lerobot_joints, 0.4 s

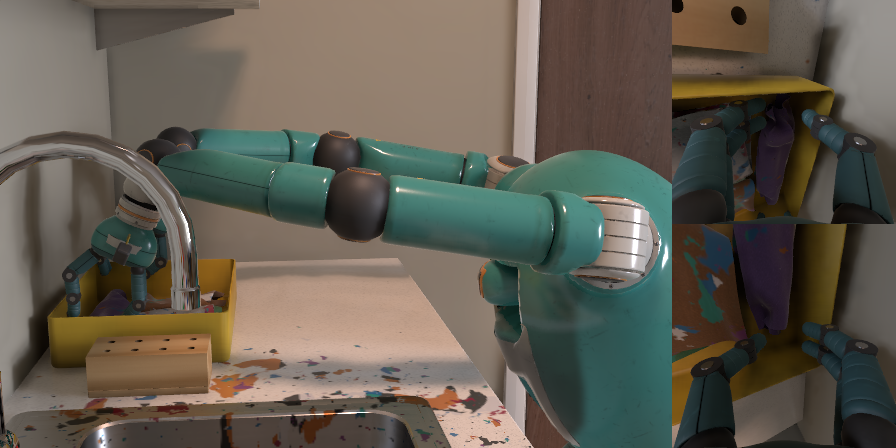R joints 123 37 -85 37 93 -72 26, 777 -149 68, 42 2 -91, 91 3 42, 40, tips 0 -29 145, 12 28 147, -12 28 147. L joints 122 32 -76 36 -98 76 36, 769 109 69, 42 2 -91, 90 6 42, 40, tips 0 29 146, 12 -28 147, -12 -28 147. Torso joints 395. Base. Camera 501 1267 412, -6 -98 -18, -100 7 -1
{"right_j1.pos": 123.0, "right_j2.pos": 37.0, "right_j3.pos": -85.4, "right_j4.pos": 36.9, "right_j5.pos": 92.8, "right_j6.pos": -71.6, "right_j7.pos": 25.7, "right_grip.pos": 31, "right_thumb_x.pos": 0.0, "right_thumb_y.pos": -28.7, "right_thumb_z.pos": 145.5, "right_index_x.pos": 11.5, "right_index_y.pos": 28.0, "right_index_z.pos": 146.8, "right_middle_x.pos": -11.5, "right_middle_y.pos": 28.0, "right_middle_z.pos": 146.6, "left_j1.pos": 121.7, "left_j2.pos": 31.8, "left_j3.pos": -76.4, "left_j4.pos": 36.2, "left_j5.pos": -98.3, "left_j6.pos": 76.4, "left_j7.pos": 35.5, "left_grip.pos": 31, "left_thumb_x.pos": 0.0, "left_thumb_y.pos": 28.8, "left_thumb_z.pos": 145.9, "left_index_x.pos": 11.5, "left_index_y.pos": -27.9, "left_index_z.pos": 147.0, "left_middle_x.pos": -11.5, "left_middle_y.pos": -27.9, "left_middle_z.pos": 147.0, "t1.pos": 394.5, "forward.pos": 0.0, "left.pos": 0.0, "turn_left.pos": 0.0}

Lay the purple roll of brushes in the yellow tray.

{"right_j1.pos": 125.6, "right_j2.pos": 40.2, "right_j3.pos": -84.4, "right_j4.pos": 42.0, "right_j5.pos": 92.4, "right_j6.pos": -74.9, "right_j7.pos": 28.1, "right_grip.pos": 31, "right_thumb_x.pos": 0.0, "right_thumb_y.pos": -28.9, "right_thumb_z.pos": 145.5, "right_index_x.pos": 11.5, "right_index_y.pos": 27.6, "right_index_z.pos": 146.9, "right_middle_x.pos": -11.5, "right_middle_y.pos": 27.6, "right_middle_z.pos": 146.7, "left_j1.pos": 124.3, "left_j2.pos": 34.8, "left_j3.pos": -76.0, "left_j4.pos": 41.3, "left_j5.pos": -97.8, "left_j6.pos": 79.9, "left_j7.pos": 37.9, "left_grip.pos": 32, "left_thumb_x.pos": 0.0, "left_thumb_y.pos": 28.9, "left_thumb_z.pos": 145.8, "left_index_x.pos": 11.5, "left_index_y.pos": -28.4, "left_index_z.pos": 146.9, "left_middle_x.pos": -11.5, "left_middle_y.pos": -28.4, "left_middle_z.pos": 147.0, "t1.pos": 394.5, "forward.pos": -0.1, "left.pos": 0.0, "turn_left.pos": 0.0}
